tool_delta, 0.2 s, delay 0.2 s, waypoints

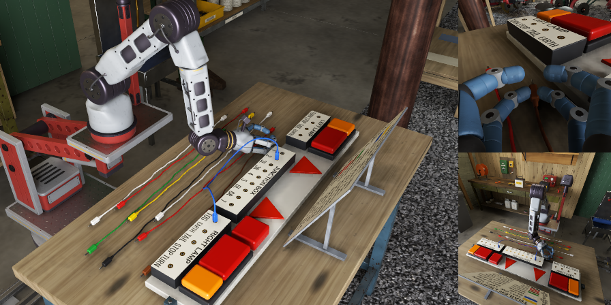R 147 923 1321, 87 26 41, 42 1 -91, 20, tips 18 -18 131, 18 18 131, -18 10 144, -18 -13 145. Base. Camera 1807, 1 60 80, 100 -1 0

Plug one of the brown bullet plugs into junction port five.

R582504471530497515501t500500500i500500499m500482491r500519490 B500501500
